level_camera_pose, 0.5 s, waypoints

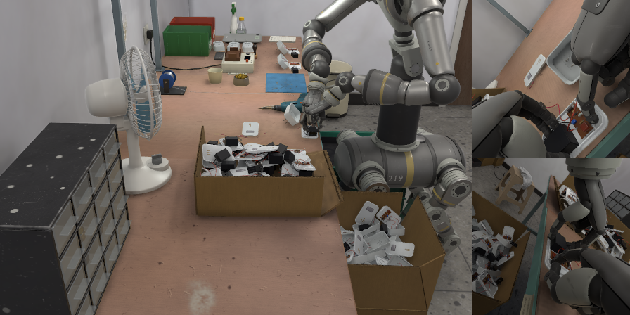R 284 782 1704, -4 99 -12, -35 -13 -93, 0, tips 28 66 79, 24 93 101, 4 33 53, -8 32 50, -18 31 46. L 266 762 1602, -4 99 -13, 99 3 -10, 25, tips 13 -19 105, 20 -57 106, 5 -57 105, -8 -35 47, -18 -35 43. Camera 1533, 0 48 88, 100 1 0
R571696676496599488465487407000t500500500i500500500m500500500r500500500l500500500 L566691650496599487599503490025t500500500i500500500m500500500r500500500l500500500

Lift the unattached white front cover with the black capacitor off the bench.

R571696676496599489464488407000i500498501l500499501 L566691650496599487599503490036t500504500i500492500m500495500r500501503l500501503
